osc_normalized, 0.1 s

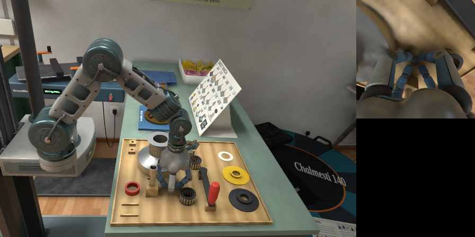R 483 -148 867, 0 0 -100, -15 -99 0, 29, tips 0 -24 158, 24 0 157, 0 24 157, -24 0 158. Base. Camera 374 -851 1550, 13 86 -50, 99 -9 10

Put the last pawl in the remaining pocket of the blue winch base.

[0.000, 0.000, 0.000, 0.000, 0.000, 0.000, 0.74, 0.000, 0.018, 0.001, -0.009, 0.000, 0.000, 0.000, -0.012, 0.000, 0.014, 0.000, 0.000, 0.000, 0.000, 0.000]
